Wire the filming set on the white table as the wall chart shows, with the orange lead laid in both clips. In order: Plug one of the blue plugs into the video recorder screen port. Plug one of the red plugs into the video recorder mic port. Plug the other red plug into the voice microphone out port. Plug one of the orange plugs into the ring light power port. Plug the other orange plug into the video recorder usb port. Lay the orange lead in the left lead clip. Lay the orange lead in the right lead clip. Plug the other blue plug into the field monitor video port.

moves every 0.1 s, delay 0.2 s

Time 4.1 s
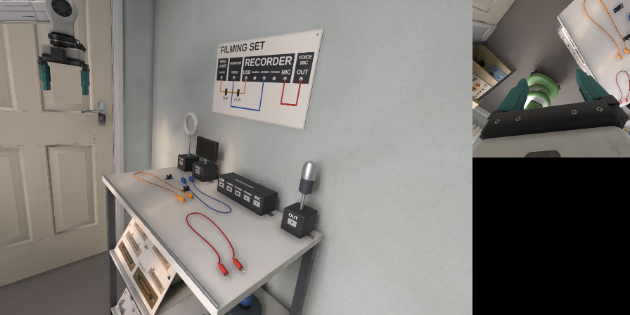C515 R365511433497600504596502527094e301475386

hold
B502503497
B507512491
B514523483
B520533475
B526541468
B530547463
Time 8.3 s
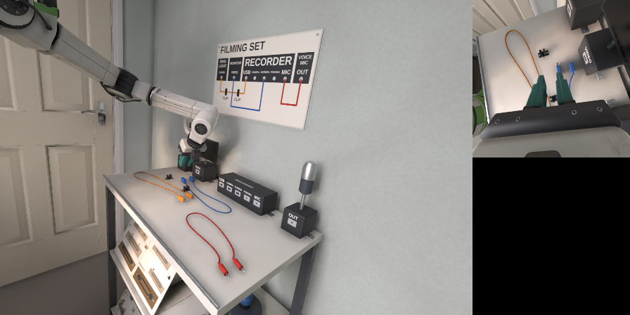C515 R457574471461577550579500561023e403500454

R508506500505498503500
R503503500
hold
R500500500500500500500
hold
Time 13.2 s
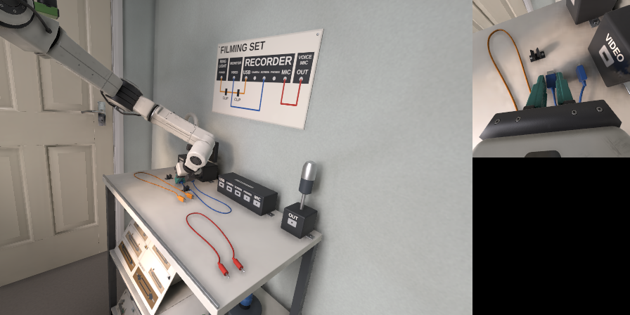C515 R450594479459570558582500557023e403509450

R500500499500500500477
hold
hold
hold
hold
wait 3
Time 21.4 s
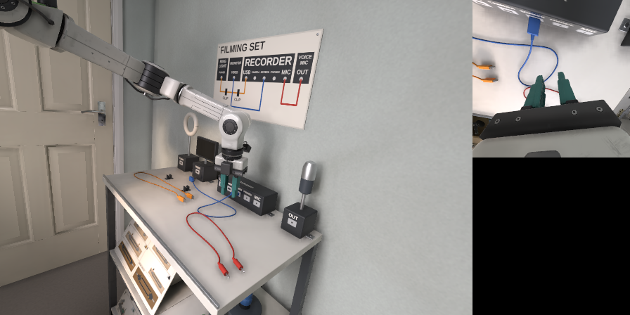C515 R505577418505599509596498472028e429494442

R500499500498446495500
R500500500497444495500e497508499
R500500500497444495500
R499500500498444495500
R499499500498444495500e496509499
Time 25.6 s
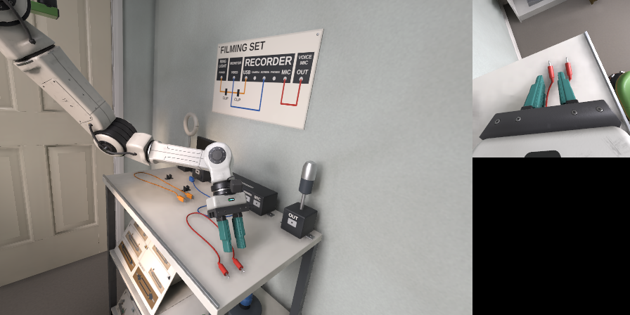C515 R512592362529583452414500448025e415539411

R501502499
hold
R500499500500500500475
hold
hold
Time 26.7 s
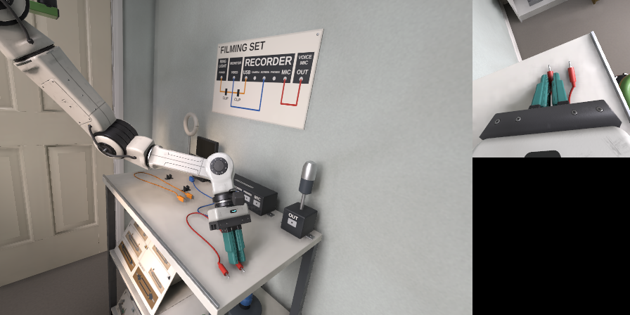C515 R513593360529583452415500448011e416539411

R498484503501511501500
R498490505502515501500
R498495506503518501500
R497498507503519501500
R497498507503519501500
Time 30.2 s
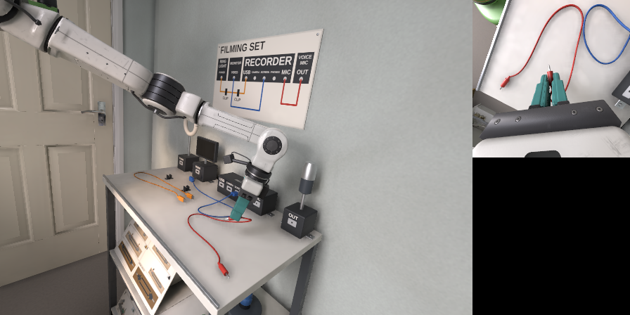C515 R509581389470595506521500598011e450503409

R501500509501519500500
R500499508500519501500
R500499508500519501500e501494504
R501500508501519501500
R501500509501519501500
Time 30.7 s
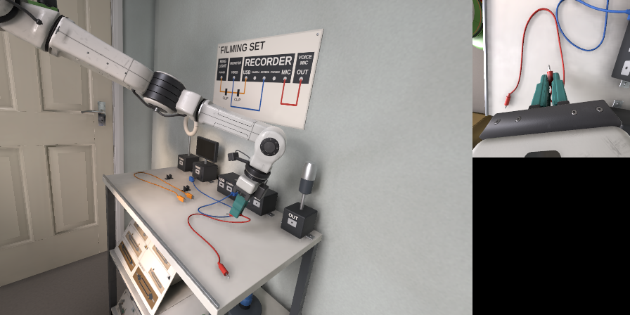C515 R510581393473595517553500585011e451502410

R501500508501519501500
R501499509501519501500
R501500508502520502500
R501500509502519502500
R501500508502519501500
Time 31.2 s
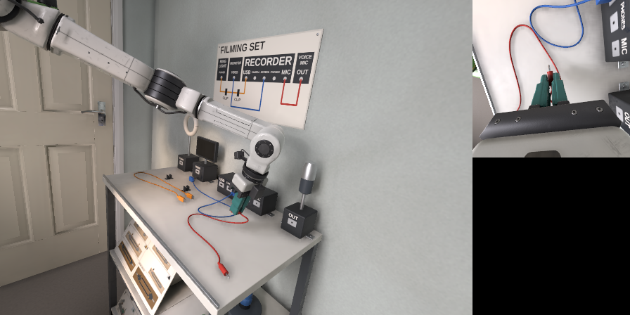C515 R510581398479594528579500561011e450500412

R501500509502519501500
R502501508503519501500
R502501508503519501500e499494507
R502500508503519501500
R502500509503519501500
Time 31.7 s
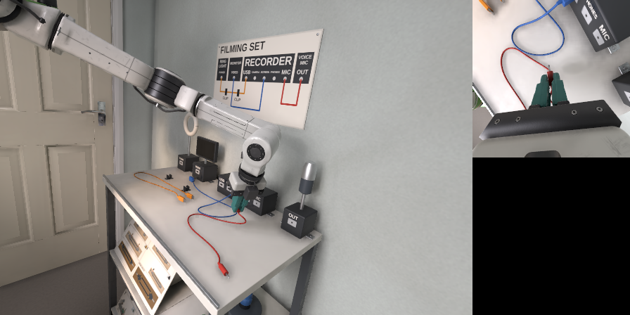C515 R511582402489592538596500530011e449498415

R502501508503519500500
R502501508503519500500
R502500507503519500500
R502500508503519500500
R502500507503519500500
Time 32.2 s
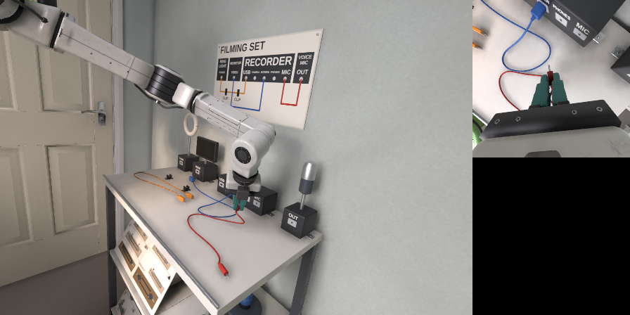C515 R513582406502590544600500495011e447496421

R503501507503519499500e494492512
R503501507503519499500
R503500507503519499500
R502500506503519499500
R503500507503519498500
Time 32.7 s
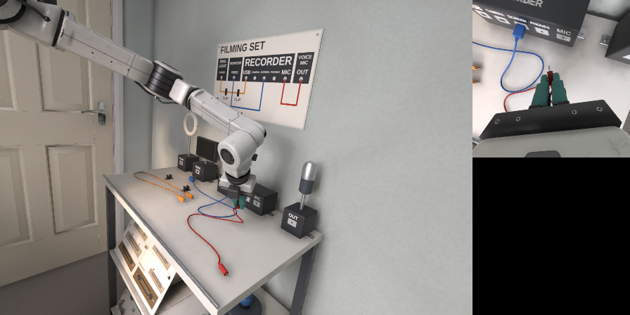C515 R514582410519587546592500461011e443493427

R503501507503519498500
R503501507502519498500
R504501507502517498500
R508503509501513498500
R510505511501508499500e499498502
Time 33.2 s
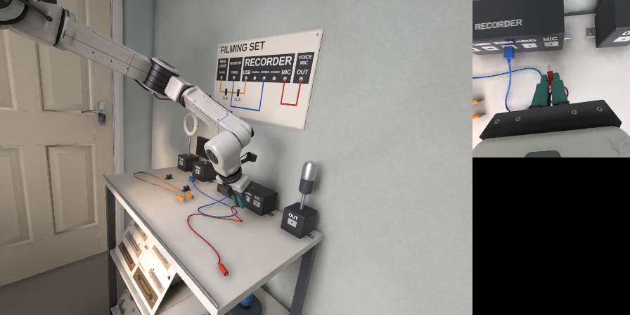C515 R516583414537584540574500432011e438491434

R512506512501504500500
R513506512
R509505509
R505502505
R502500502
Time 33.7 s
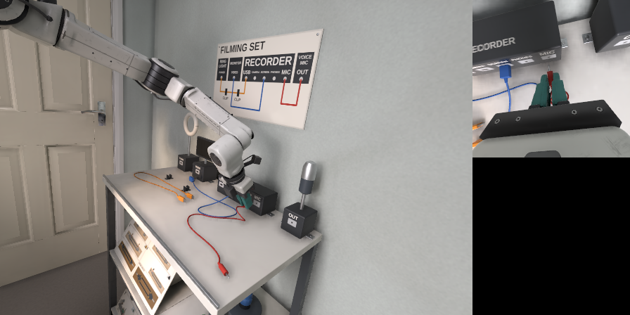C515 R521586420540583538568501427011e439491433

R501500500
hold
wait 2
R503500502
R507500504
R508500506
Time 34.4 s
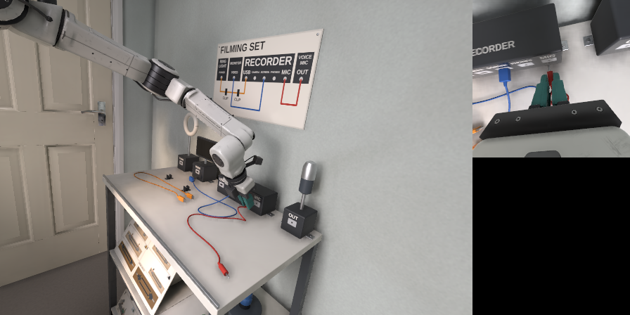C515 R522586420540583538568501427011e439492433

R507499506499501499500
R507499507
R508499508
R509500508
R510499509
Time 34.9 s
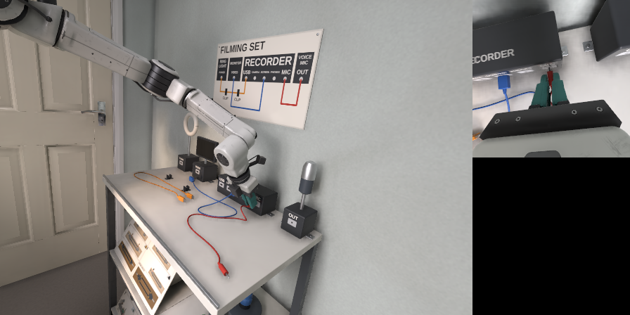C515 R526586423541584537568499426011e439493432

R509499509
R507499507502500498500
hold
hold
R504499504
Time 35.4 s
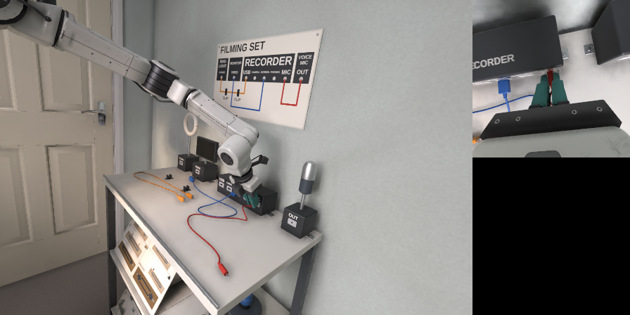C515 R527587423539584537568500427011e440493431

R501499502501500498513
R501499501
R501499501
hold
hold
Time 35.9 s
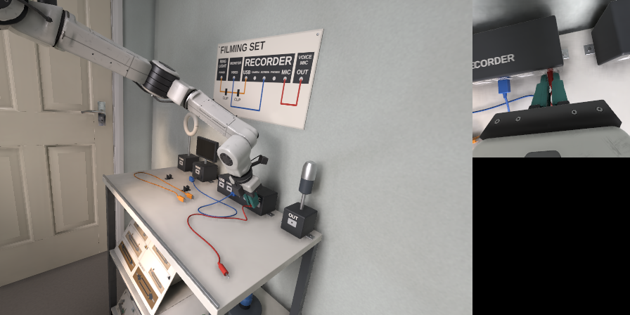C515 R527587424540584537568500427011e440493432

hold
hold
hold
R496486497
R493473493500500500504e499479510
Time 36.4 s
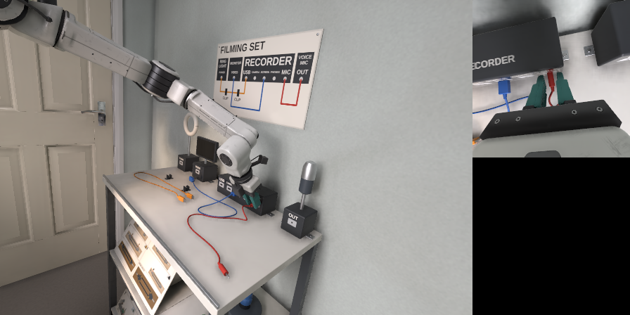C515 R527587424541583537568500427024e440493432

R491472490498498502500e500481508
R490482488495495505500e500489504
R489492485492493508500
R489498482491491509500
R490501481489490510500
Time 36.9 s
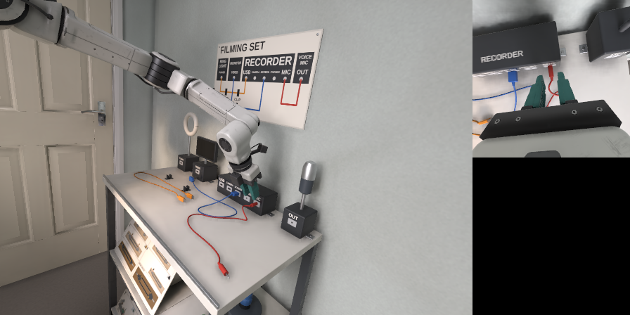C515 R522576418533588534572499431028e439486435

R490501481488489510500
R490501481488489509500
R489501480488490508500
R489501481488490507500
R491500483488488506500
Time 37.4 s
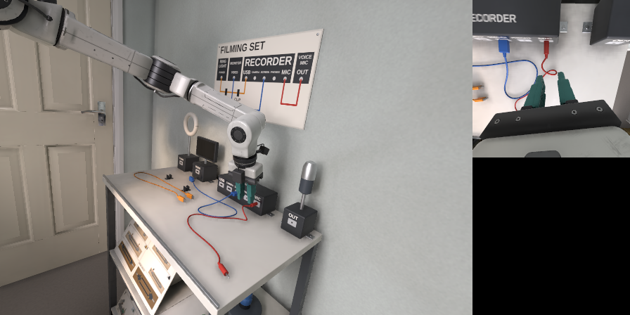C515 R517577408513597519584500446028e441490432

R494500489492480503500e501505497
R498500496496471499500e501502498
R500500499498459496500e500503499
R500500500497450495500
R500500500497445495500
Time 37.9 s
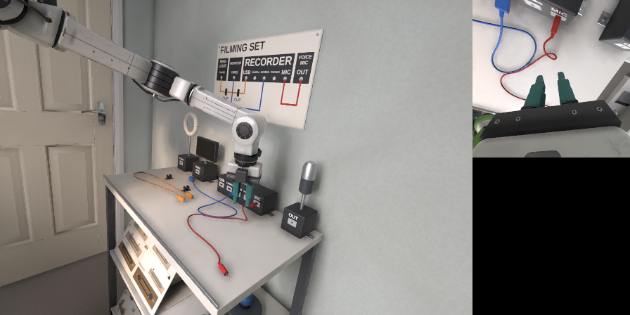C515 R514577403505599510599496488028e440493431

R500500500497444495500e499505499
R500500500498444495500
R500499500498445495500
R499500500497445495500e497507500
R499500500497444495500
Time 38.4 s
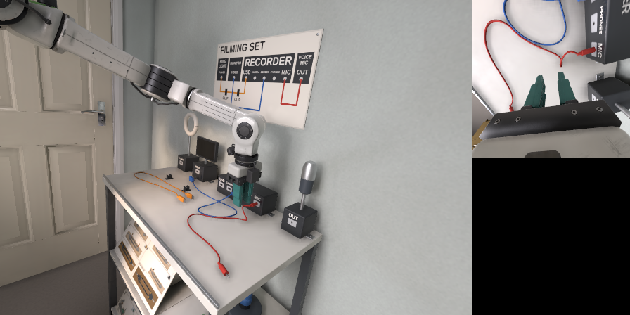C515 R514577403505599509562490578028e439497431

R500499500498444495500
R500500499497445495500e499507498
R500500500497445495500
R500499500497444495500
R500500500498444495500e497508498
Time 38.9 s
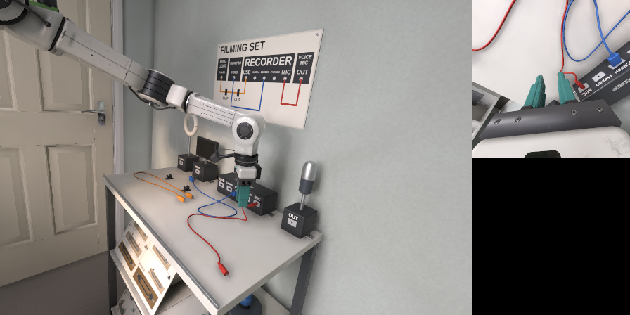C515 R514577403505599509466493594028e437501430

R500500500498445495500
R500500499497445495500
R499499500497444495500e497509498
R499499500498444495500
R500499500498446495500
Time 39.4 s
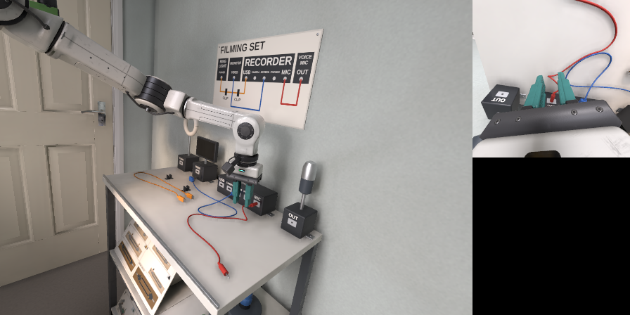C515 R514577403505600509402503521028e436506429

R500500500498454495500e497508497
R499500497497464496500
R492498480492480496500
R485497462486493495500
R482496453483500493500e475524505
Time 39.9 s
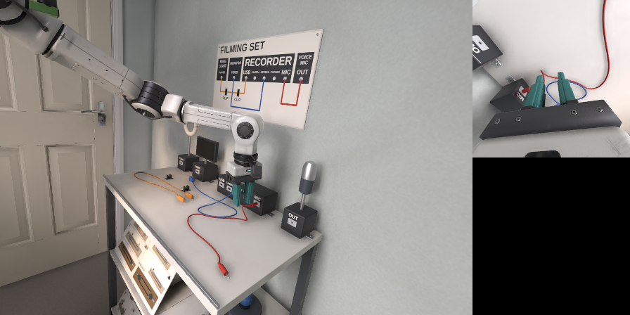C515 R513577400506600505414508450028e433511428

R482497451483501493500e474525502
R481500451482501493500e473528497
R481502451482501493500e472531492
R483503455484501494500e474530490
R485504461486501495500e477526488
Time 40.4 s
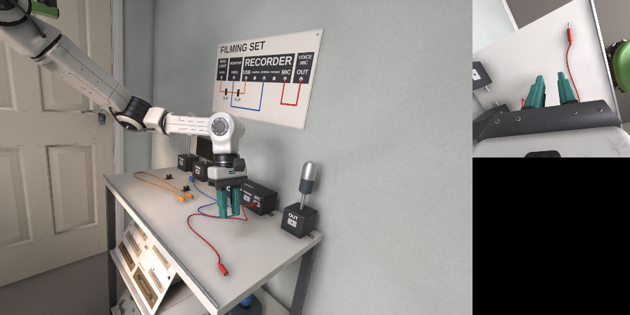C515 R503576375519595474414503448028e419525428

R490503473490500496500e483518491
R494501485494500497500
R497501494
R499500498
hold
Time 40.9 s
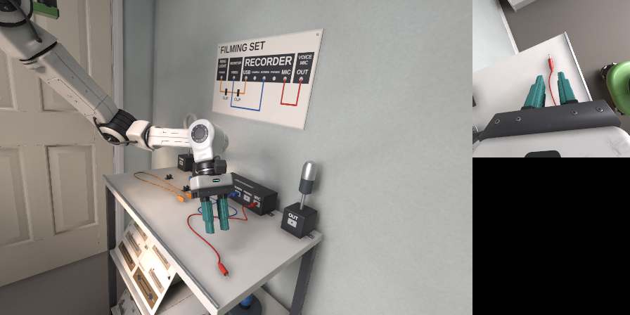C515 R499578363525588460414500449028e411534424

hold
hold
R503511495500500500497
R507522490
R508527487
R508525488500499500500
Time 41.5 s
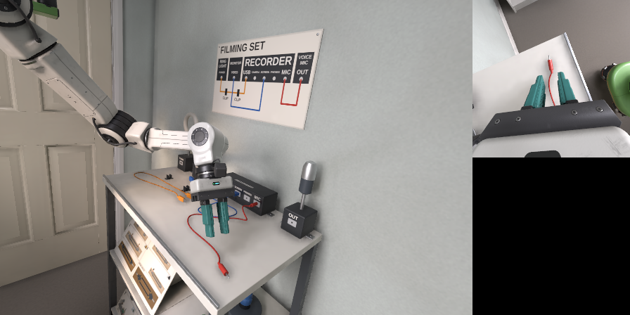C515 R500582360524588460414500449026e412535421

R508524489
R507521490e506502490
R505516493e505501494
R503510495e503501496
R501505497
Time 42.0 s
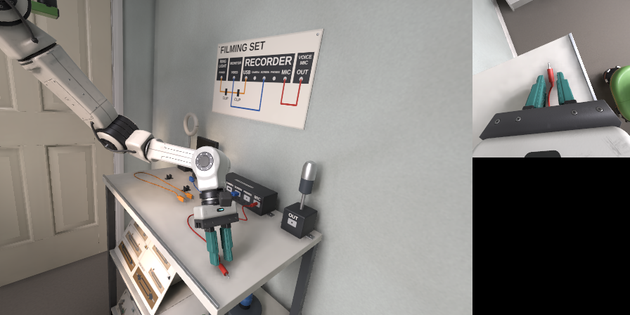C515 R504594355524588460414500448025e415537415

hold
hold
R500500500499500500475
hold
R500500500500500500500
R500499500
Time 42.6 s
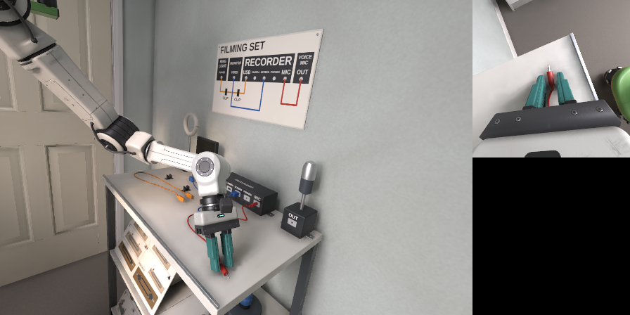C515 R504595354524588459415500448025e415537415

hold
hold
hold
hold
hold
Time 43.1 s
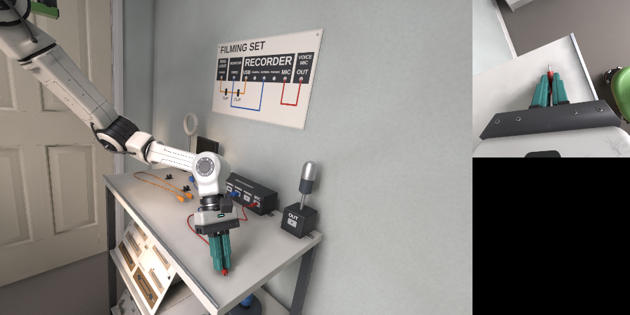C515 R504595354524588460415500448011e416537415

hold
R500486500
R500474500500501500500
R501474502501506500500
R502483502502511501500
R503491503502515501500
R503496503502518501500e520483503
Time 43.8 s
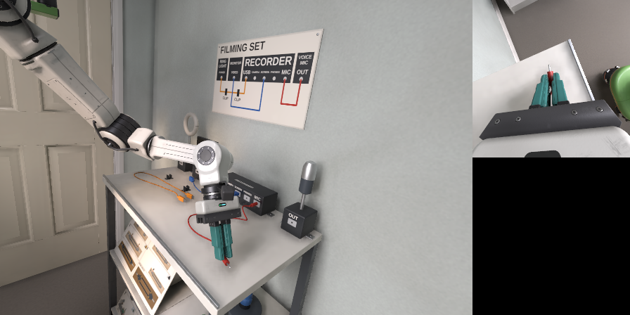C515 R504587355522589459412500453011e419534417

R503498504503519501500
R503498504503519501500
R502498504503519501500
R503498505503519500500
R503498505504519500500
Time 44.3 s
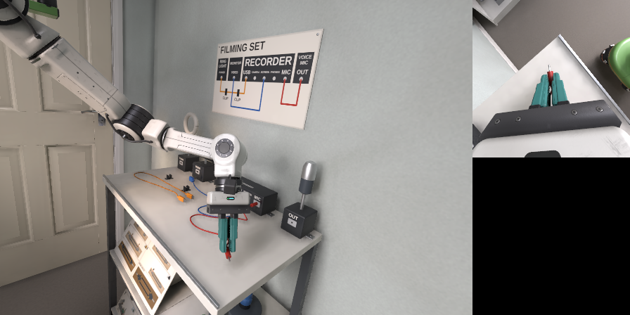C515 R506585357507591459401500484011e429526417

R503498505504519500500
R504497504503519500500
R504497505503519499500
R504498505504519499500
R504498505504519499500
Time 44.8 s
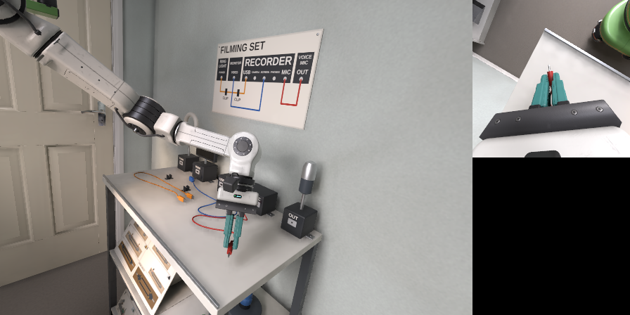C515 R508584359493593464402500519011e438519414

R503498505503519499500
R504498506503519499500e514486493
R504498506503519498500e513486494
R505497505503519498500
R504498506503519498500
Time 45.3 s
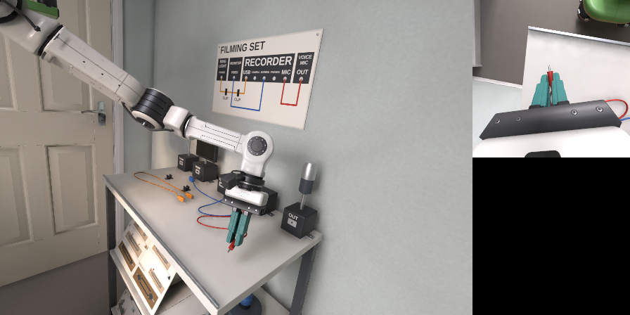C515 R510583362484595474414500552011e445512409

R505498505502519498500
R505498505502519498500
R505498505502519498500
R505499505501519498500
R505498505501519498500
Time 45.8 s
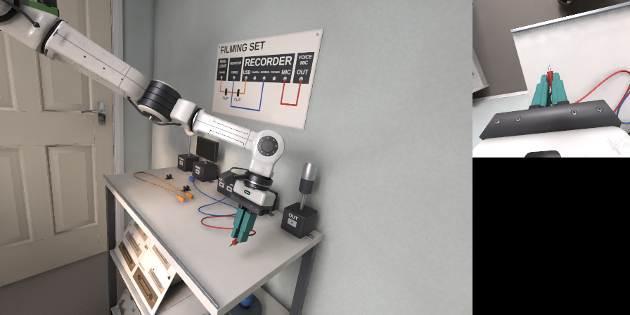C515 R512582365480597484438500578011e450508405

R505498506501519498500
R505498505501520499500
R505499505501519499500
R505499505501519499500
R505499505500519499500
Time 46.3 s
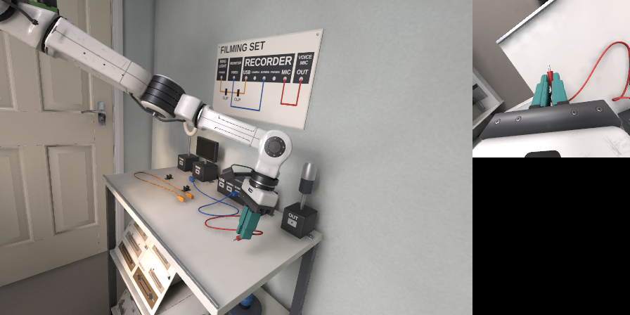C515 R515581368479598493469500595011e453504401

R505499505500519499500
R505499505500519499500
R506499505500519499500
R506499505500519499500e505492495
R505499505500519500500
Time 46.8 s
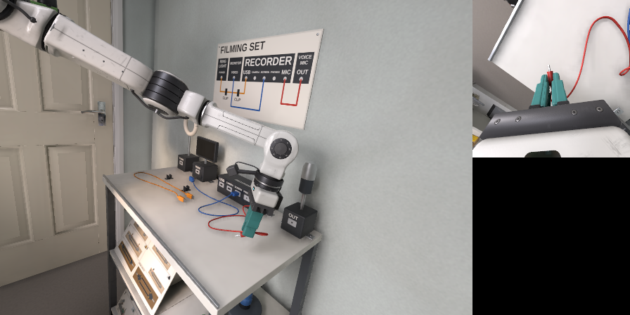C515 R518581370480598501503500600011e455502398

R505499505500519500500
R505499504500519500500
R505499505501519500500
R505500505501519501500
R506500505501519501500
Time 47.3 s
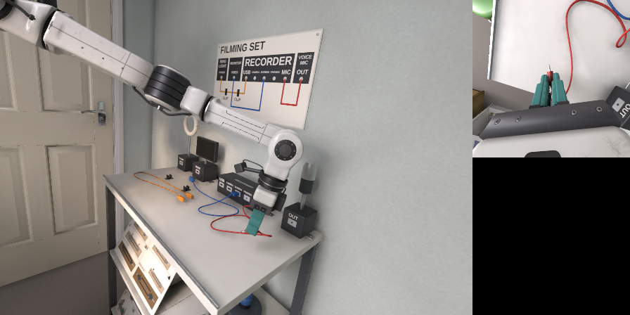C515 R521581373481598507538500593011e457499394

R506500505501519501500
R506500505501519501500
R506500505501519501500
R505499505501519501500
R505500505502519501500
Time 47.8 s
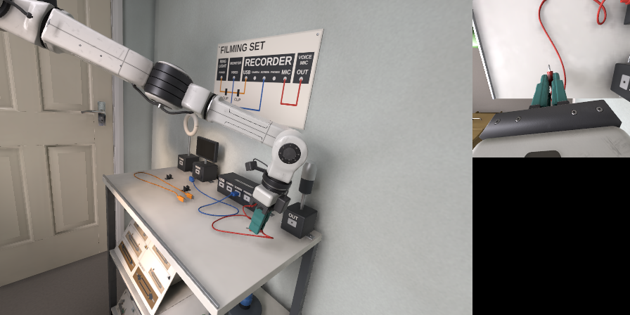C515 R524581376483597515567500574011e459498389

R506500505502519501500
R506500505502519501500
R506500506502519501500
R506501505503520501500
R506501505503519501500
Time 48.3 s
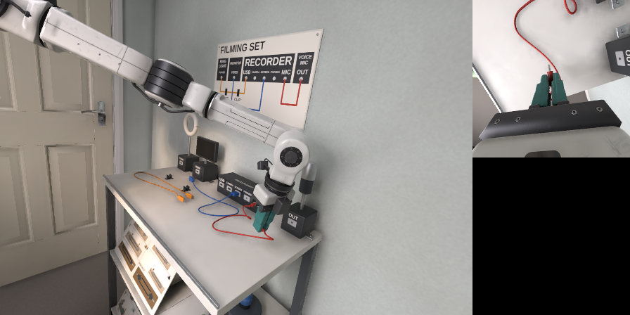C515 R527581378488596524589500546011e460497388

R506501505503519501500
R507501505503519501500
R507500505503519500500e501496504
R507500505503519500500
R507500505503519500500
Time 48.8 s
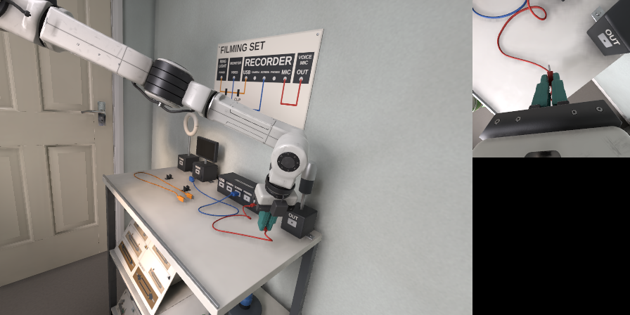C515 R530582381496595532599500512011e460496388

R507501504503519499500
R507501504503519499500
R507501505503519499500
R507500504503519499500
R507500504503519499500
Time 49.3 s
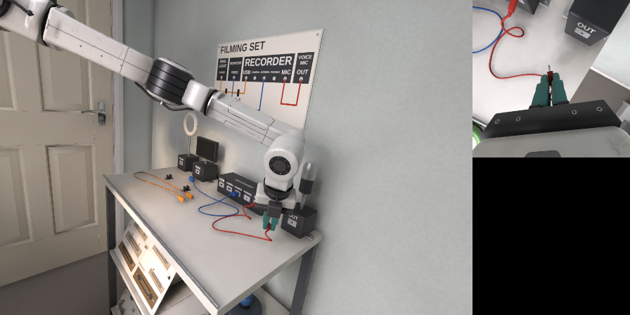C515 R534583384509593536597500477011e459496393

R507500504503519498500
R507501503503519498500
R507501504503519498500
R508501504502519498500e498496513
R509501505502517498500e498497511
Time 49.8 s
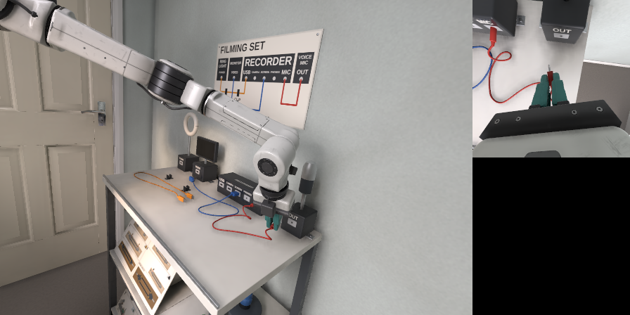C515 R538583386524590536584500445011e457496400

R511503507502513499500
R512505510501508499500
R513506512500504499500
R513506512
R510505508
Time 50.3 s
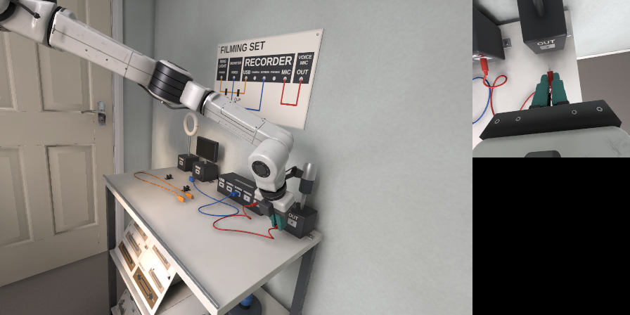C515 R544585390534588532568500427011e456496401

R505503504
R502501502
hold
hold
hold
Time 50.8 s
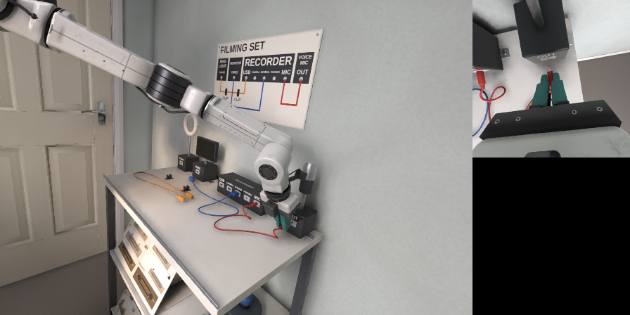C515 R547587393535588532568500427011e457498398

hold
R503499503
R506498506
R508499507
R508499506
R507500506
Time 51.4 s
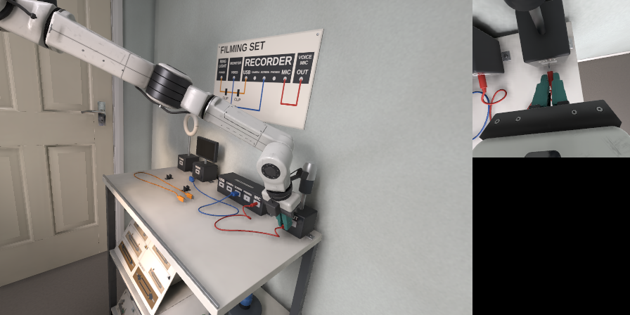C515 R549587395534588532568500427011e457498396

R508499508
R509499509501501499500
R510499510
hold
R507499507
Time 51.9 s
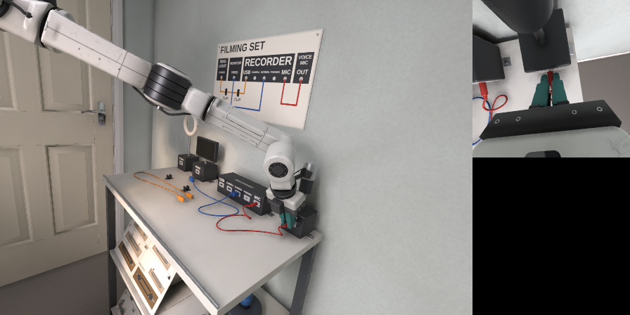C515 R552587397533589531568500427011e459499389

hold
hold
R504499504
R501499502501500497514
R501499501
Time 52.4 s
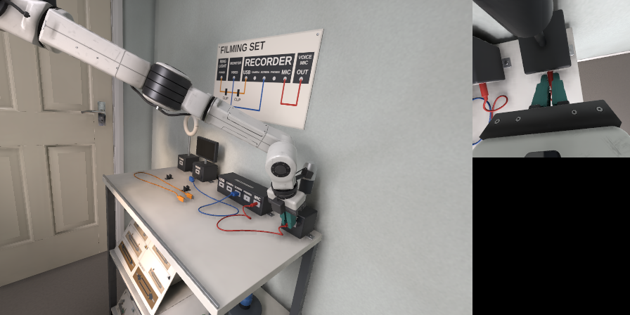C515 R552587397533589531568501427011e459499389

R501499502
hold
hold
hold
hold
